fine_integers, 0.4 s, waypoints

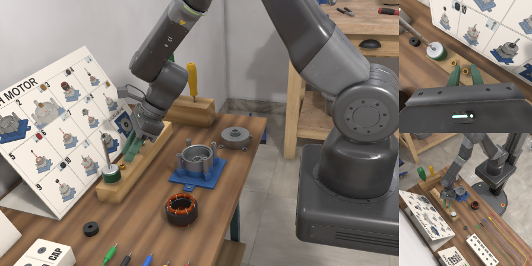R 598 -7 62, 49 35 -80, 58 -82 0, 26. Camera 178 674 579, 27 -81 -52, -96 -27 -7
59828,-674,6159,-26811,-8482,-8897,2552

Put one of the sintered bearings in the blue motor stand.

59836,-646,6379,-26802,-8493,-8902,0
